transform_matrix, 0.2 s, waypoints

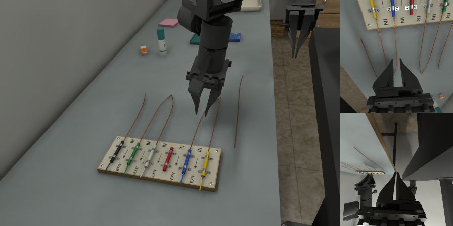R 224 -185 880, 4 75 -67, -100 8 3, 4. L 413 66 848, 15 -4 -99, 99 8 14, 18. Camera 290 520 1214, 32 -72 -61, -94 -33 -10
right matrix: -0.078 -0.996 0.042 0.224 -0.662 0.083 0.745 -0.185 -0.746 0.030 -0.666 0.880; gripper: 0.004
left matrix: -0.070 0.987 0.147 0.413 0.996 0.076 -0.038 0.066 -0.048 0.144 -0.988 0.848; gripper: 0.018

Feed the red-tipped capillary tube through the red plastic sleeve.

left matrix: -0.084 0.995 0.058 0.375 0.996 0.085 -0.019 0.038 -0.024 0.056 -0.998 0.843
